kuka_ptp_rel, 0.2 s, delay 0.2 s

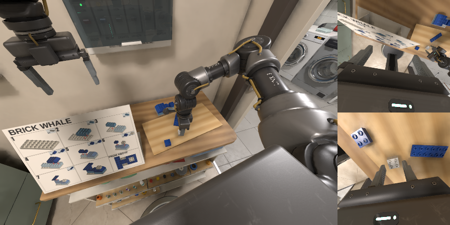R joints 99 36 -116 122 -68 -5 -76, 432 -246 54, 0 0 -100, 94 -34 0, 45. L joints 155 0 -146 96 -27 60 -172, 497 101 402, 0 0 -100, 0 -100 0, 110. Torso joints 745. Head -24 48. Camera 123 -32 600, 61 -27 -74, -41 -91 0

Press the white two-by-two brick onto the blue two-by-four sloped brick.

R: PTP_REL {A1 -1.42, A2 -0.11, A3 -0.34, A4 -0.87, A5 0.59, A6 -1.25, A7 -0.80}
